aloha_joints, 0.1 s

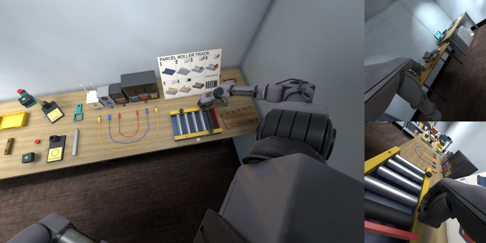R joints -32 56 91 89 -30 -53, 282 -516 78, -2 0 -100, 87 49 -1, 21, tips 16 27 124, 22 63 125, 5 64 126, -11 40 62, -27 38 56. L joints 20 10 80 -54 -109 75, 436 496 297, -26 37 -89, 11 -91 -41, 96, tips 15 12 123, 26 -105 124, 5 -106 125, -16 -106 122, -40 -102 103. Torso joints 636. Base. Head -60 68. Camera 189 -49 924, 19 -32 -93, -87 -50 0
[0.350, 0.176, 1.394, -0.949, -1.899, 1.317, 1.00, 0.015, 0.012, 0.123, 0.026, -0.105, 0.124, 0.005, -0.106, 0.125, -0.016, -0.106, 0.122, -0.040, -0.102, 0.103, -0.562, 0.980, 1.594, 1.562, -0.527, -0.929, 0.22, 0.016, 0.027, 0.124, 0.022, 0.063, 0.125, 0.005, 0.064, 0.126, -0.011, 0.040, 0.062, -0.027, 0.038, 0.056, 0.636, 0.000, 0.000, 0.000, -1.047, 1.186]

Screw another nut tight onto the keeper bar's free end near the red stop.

[0.349, 0.174, 1.395, -0.951, -1.899, 1.318, 1.00, 0.015, 0.012, 0.123, 0.026, -0.105, 0.124, 0.005, -0.106, 0.125, -0.016, -0.106, 0.122, -0.040, -0.102, 0.103, -0.642, 0.912, 1.669, 1.094, -0.363, -0.333, 0.07, 0.016, 0.036, 0.122, 0.022, 0.057, 0.123, 0.005, 0.056, 0.123, -0.011, 0.040, 0.060, -0.027, 0.038, 0.055, 0.636, 0.000, 0.000, 0.000, -1.046, 1.186]
